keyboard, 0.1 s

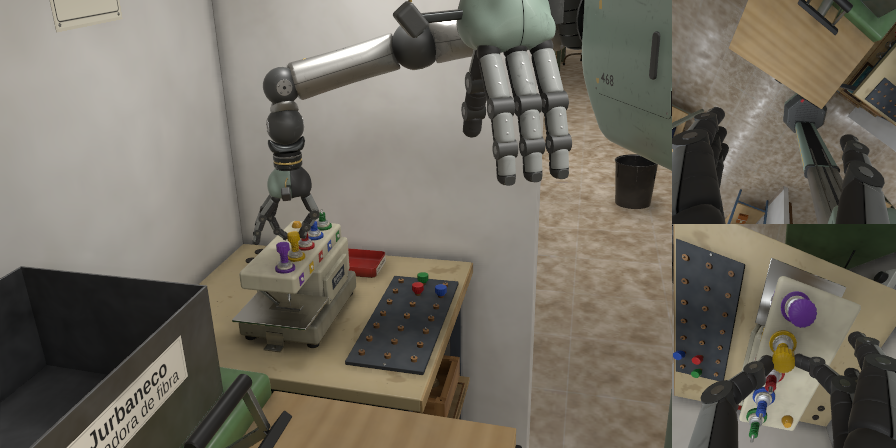R -131 569 1378, -2 100 0, -100 -2 -6, 19, tips 0 -20 144, 23 78 144, 0 17 146, -23 79 145. L 139 179 624, 0 100 0, -16 0 99, 126, tips 0 76 145, 23 -74 147, 0 -74 147, -23 -74 147. Base. Camera 803, -3 37 93, 100 7 0

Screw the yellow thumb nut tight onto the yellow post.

R> e8 x15
